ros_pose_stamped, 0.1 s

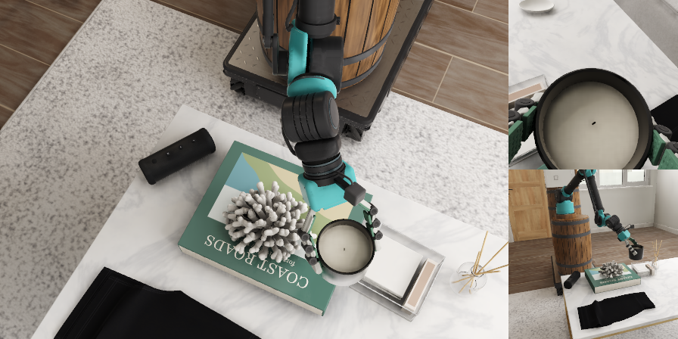R 924 338 223, 46 50 -73, 74 -67 1, 95. Camera 1230 373 1166, -36 -24 -90, -45 89 -5
pose: {position: {x: 0.9244, y: 0.3380, z: 0.2228}, orientation: {x: -0.851, y: -0.377, z: -0.337, w: 0.146}}
gripper: {position: 0.0954}

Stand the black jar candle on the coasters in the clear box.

pose: {position: {x: 0.9214, y: 0.3440, z: 0.2189}, orientation: {x: -0.849, y: -0.379, z: -0.336, w: 0.150}}
gripper: {position: 0.0820}
